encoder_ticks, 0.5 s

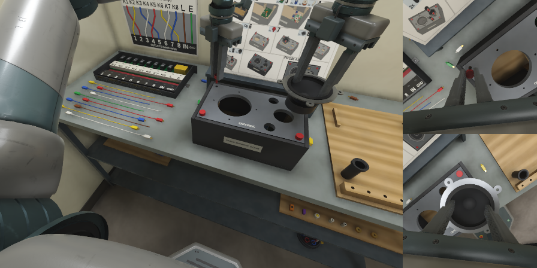R joints 122 25 -108 94 -62 86 109, 596 -102 1047, -1 -1 -100, -70 -71 1, 70. L joints 112 28 -107 85 110 -86 23, 672 167 980, 0 -1 -100, -49 -87 1, 18. Torso joints 603. Base. Camera 129 27 1323, 60 22 -77, 34 -94 0
3433,2329,824,3121,1346,3022,3284,70,3321,2372,830,3010,3296,1075,2307,18,603,0,0,2048

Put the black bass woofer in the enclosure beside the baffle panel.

3428,2302,814,3121,1346,2995,3302,85,3322,2373,830,3011,3297,1074,2308,0,602,0,0,2048
